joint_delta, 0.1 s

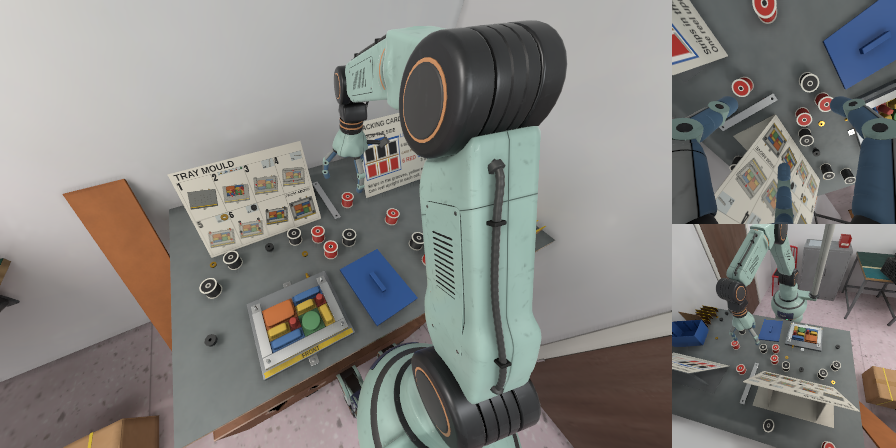R joints 10 22 84 1 67 -131, 514 -85 1071, -1 0 -100, -52 86 1, 114, tips 0 -65 147, 56 33 147, -56 33 147. Torso joints 278. Base. Head -25 52. Camera 40 178 1521, 56 -26 -79, -42 -91 0

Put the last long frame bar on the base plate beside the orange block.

R498592405499498587501t500499500i500500500m500500500 E500499
